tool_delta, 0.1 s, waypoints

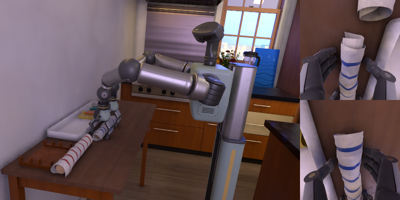R -214 523 1294, -5 100 1, 99 5 -14, 69, tips 0 -44 145, 23 43 146, 0 43 146, -23 43 147. L -236 524 1122, -6 100 2, -99 -6 14, 70, tips 0 45 145, 23 -44 147, 0 -43 147, -23 -43 147. Base. Camera 545, 2 27 96, 100 -8 0

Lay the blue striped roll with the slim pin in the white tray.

R499500502500500500501t500499500i500500500m500500500r500499500 L501500503500500500499t500500500i500500500m500501500r500501500 B500500500
